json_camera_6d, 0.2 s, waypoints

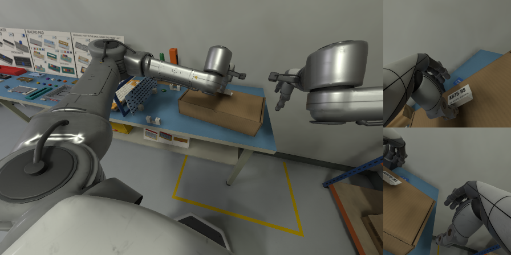R 319 -108 467, 12 48 87, 41 -82 40, 69, tips 12 8 134, 25 94 135, 7 94 135, -11 94 131. L 168 -208 624, 13 44 89, -40 85 -35, 64, tips 12 -10 134, 25 -91 136, 7 -91 136, -12 -91 132. Base. Camera 477, 0 -67 -74
{"right": {"position": [0.319, -0.108, 0.467], "rotation": [-0.907, -0.306, 0.290, 0.405, -0.822, 0.400], "gripper": 0.069, "thumb": [0.012, 0.008, 0.134], "index": [0.025, 0.094, 0.135], "middle": [0.007, 0.094, 0.135], "ring": [-0.011, 0.094, 0.131]}, "left": {"position": [0.168, -0.208, 0.624], "rotation": [0.908, 0.306, -0.286, -0.397, 0.847, -0.355], "gripper": 0.064, "thumb": [0.012, -0.010, 0.134], "index": [0.025, -0.091, 0.136], "middle": [0.007, -0.091, 0.136], "ring": [-0.012, -0.091, 0.132]}, "base": [0.000, 0.000, 0.000]}

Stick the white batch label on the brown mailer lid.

{"right": {"position": [0.319, -0.108, 0.467], "rotation": [-0.907, -0.306, 0.290, 0.405, -0.822, 0.400], "gripper": 0.070, "thumb": [0.012, 0.008, 0.134], "index": [0.025, 0.094, 0.135], "middle": [0.007, 0.094, 0.135], "ring": [-0.011, 0.094, 0.131]}, "left": {"position": [0.169, -0.208, 0.624], "rotation": [0.908, 0.306, -0.286, -0.397, 0.847, -0.355], "gripper": 0.065, "thumb": [0.012, -0.009, 0.134], "index": [0.025, -0.090, 0.136], "middle": [0.007, -0.090, 0.136], "ring": [-0.011, -0.091, 0.132]}, "base": [0.000, 0.000, 0.000]}
